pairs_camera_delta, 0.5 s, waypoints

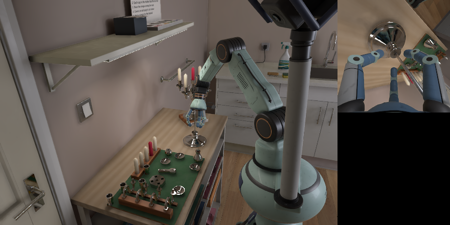R 158 71 1401, -13 99 0, -37 -5 -93, 51, tips 0 -34 147, 29 17 147, -29 17 147. Base. Camera 775, -4 -90 -43

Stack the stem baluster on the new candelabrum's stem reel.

position x=+4 y=-3 z=-72 rotation rx=+14.2 ry=+5.6 rz=-7.6 grip=+1 thumb thumb_x=+0 thumb_y=-1 thumb_z=+0 index index_x=+0 index_y=+0 index_z=+0 middle middle_x=-1 middle_y=+1 middle_z=+0 | base forward=+0 left=+0 turn_left=+0.0
